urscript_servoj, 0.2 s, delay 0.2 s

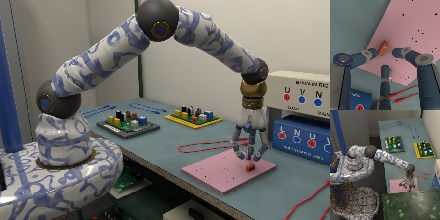R joints 51 51 41 84 -36 59 -97, 544 -229 64, 0 0 -100, -9 100 0, 31, tips 0 -24 146, 21 11 147, -20 12 146. Torso joints 509. Base. Camera -96 -794 444, 50 82 -27, 85 -53 -3
servoj([0.8898, 0.8898, 0.7123, 1.4718, -0.6361, 1.0227, -1.6855])
rq_move(199)
set_thumb([0.000, -0.024, 0.146])
set_index([0.021, 0.011, 0.147])
set_middle([-0.020, 0.012, 0.146])
set_torso([0.509])
set_base([0.000, 0.000, 0.0000])

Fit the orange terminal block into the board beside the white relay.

servoj([0.8834, 0.8999, 0.7046, 1.4734, -0.6424, 1.0086, -1.6791])
set_thumb([0.000, -0.024, 0.147])
set_index([0.021, 0.012, 0.147])
